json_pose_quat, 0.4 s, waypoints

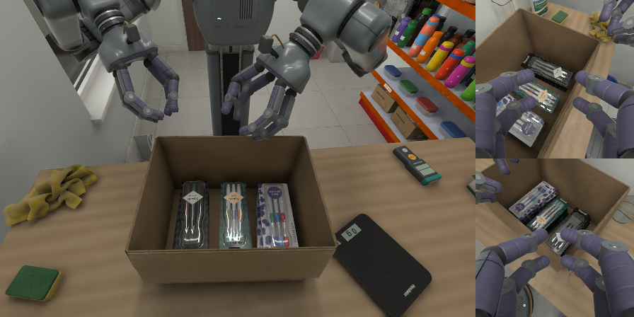R 610 -213 314, 53 41 -74, 61 -79 1, 17, tips 22 -18 176, 22 18 176, -22 18 176, -22 -18 176. L 662 -38 317, 29 -63 -72, -91 -41 -1, 58, tips 22 38 176, 22 -39 176, -22 -38 175, -22 39 176. Camera 1046 -97 657, -63 8 -77, 11 99 2
{"right": {"position": [0.610, -0.213, 0.314], "rotation": [0.113, -0.882, -0.305, -0.342], "gripper": 0.017, "thumb": [0.022, -0.018, 0.176], "index": [0.022, 0.018, 0.176], "middle": [-0.022, 0.018, 0.176], "ring": [-0.022, -0.018, 0.176]}, "left": {"position": [0.662, -0.038, 0.317], "rotation": [0.201, 0.777, -0.505, 0.317], "gripper": 0.058, "thumb": [0.022, 0.038, 0.176], "index": [0.022, -0.039, 0.176], "middle": [-0.022, -0.038, 0.175], "ring": [-0.022, 0.039, 0.176]}}

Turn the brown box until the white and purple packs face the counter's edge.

{"right": {"position": [0.548, -0.180, 0.292], "rotation": [0.094, -0.900, -0.251, -0.343], "gripper": 0.016, "index": [0.022, 0.017, 0.176], "middle": [-0.022, 0.017, 0.175], "ring": [-0.022, -0.017, 0.175]}, "left": {"position": [0.646, 0.028, 0.301], "rotation": [0.219, 0.710, -0.593, 0.310], "thumb": [0.022, 0.038, 0.175], "middle": [-0.022, -0.039, 0.175]}}
